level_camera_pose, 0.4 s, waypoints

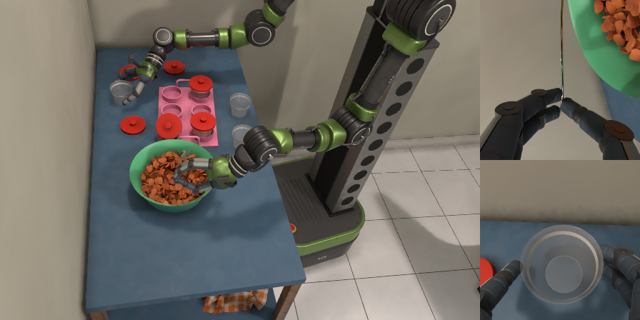R -312 1016 1188, -71 64 -27, -35 0 94, 88, tips 0 -53 146, 12 52 147, -12 52 147. L -66 880 704, -98 19 -6, 20 90 -38, 0, tips 0 9 144, 12 -5 146, -12 -5 146. Base. Camera 1839, 8 75 66, 99 -11 0
R422754547429564473465500594088t500500500i500500500m500500500 L484720426402519494520590462000t500500500i500500500m500500500 B500500500

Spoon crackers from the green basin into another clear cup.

R422754547429564473465501594074t500507500i500491500m500492500 Lt500475485i500520489m500525485
